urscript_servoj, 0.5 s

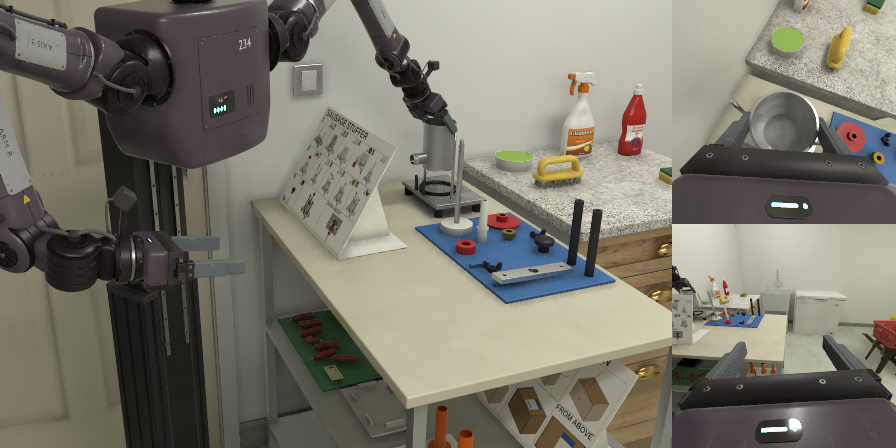R joints -14 118 -63 124 63 41 -113, 340 -282 336, 54 83 -14, 84 -53 12, 110. L joints 6 117 -90 82 8 -3 -19, 142 853 229, 21 61 -77, 94 -33 0, 89. Torso joints 910. Base. Camera 1037 -1069 821, -50 78 -39, 84 54 0
servoj([-0.2452, 2.0554, -1.0922, 2.1627, 1.0978, 0.7138, -1.9666]) # right
rq_move(0) # right
servoj([0.1016, 2.0464, -1.5725, 1.4307, 0.1385, -0.0454, -0.3295]) # left
rq_move(48) # left
set_torso([0.910])
set_base([0.000, 0.000, 0.0000])

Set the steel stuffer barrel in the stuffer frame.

servoj([-0.2455, 2.0544, -1.0925, 2.1608, 1.0985, 0.7150, -1.9657]) # right
servoj([0.0999, 2.0135, -1.5695, 1.4040, 0.1346, -0.0480, -0.3305]) # left
rq_move(70) # left
